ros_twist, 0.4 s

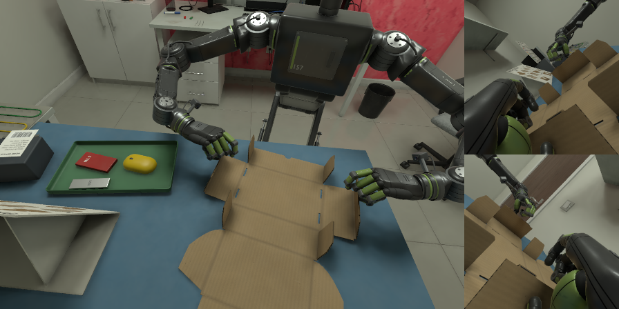R 518 -170 878, 22 59 -78, 11 78 62, 30, tips 18 15 107, 16 77 108, 6 43 74, -10 40 66, -22 39 59. L 518 171 878, 22 -58 -78, -11 78 -61, 29, tips 16 -16 107, 16 -76 107, 6 -43 74, -10 -40 66, -21 -39 60. Base. Camera 932 -33 1367, -66 -19 -73, -32 95 4

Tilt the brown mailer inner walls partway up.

right_twist: {linear: {x: 0.000, y: -0.005, z: -0.002}, angular: {x: -0.05, y: 0.00, z: 0.00}}
right_gripper: {position: 0.028}
right_thumb: {thumb_x: -0.005, thumb_y: 0.006, thumb_z: -0.002}
right_index: {index_x: 0.000, index_y: 0.000, index_z: 0.000}
right_middle: {middle_x: 0.000, middle_y: 0.000, middle_z: 0.000}
right_ring: {ring_x: 0.000, ring_y: 0.000, ring_z: 0.000}
right_little: {little_x: 0.000, little_y: 0.000, little_z: 0.000}
left_twist: {linear: {x: -0.001, y: 0.004, z: -0.002}, angular: {x: 0.05, y: 0.01, z: 0.00}}
left_gripper: {position: 0.028}
left_thumb: {thumb_x: 0.002, thumb_y: -0.005, thumb_z: -0.002}
left_index: {index_x: 0.000, index_y: 0.000, index_z: 0.000}
left_middle: {middle_x: 0.000, middle_y: 0.000, middle_z: 0.000}
left_ring: {ring_x: 0.000, ring_y: 0.000, ring_z: 0.000}
left_little: {little_x: 0.000, little_y: 0.000, little_z: 0.000}
cmd_vel: {linear: {x: 0.000, y: 0.000}, angular: {z: 0.000}}
